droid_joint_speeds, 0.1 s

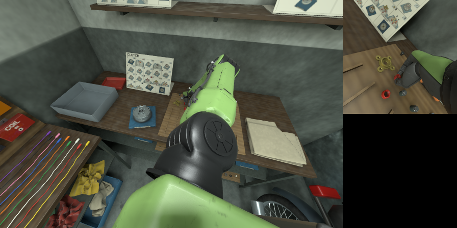R joints -65 86 72 -11 135, 238 -702 32, 0 1 -100, 57 -82 -1, 4, tips 15 33 124, 16 60 126, 7 43 72, -10 41 63. Torso joints 809. Base. Head -66 52. Camera 80 -69 707, 25 -56 -79, -91 -41 0

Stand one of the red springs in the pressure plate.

[0.00, 0.00, 0.00, 0.00, 0.00, 1.00, 0.000, 0.000, 0.000, 0.000, 0.000, 0.000, 0.000, 0.000, 0.000, 0.000, 0.000, 0.000, 0.000, 0.000, 0.000, 0.00, 0.00, 0.00]
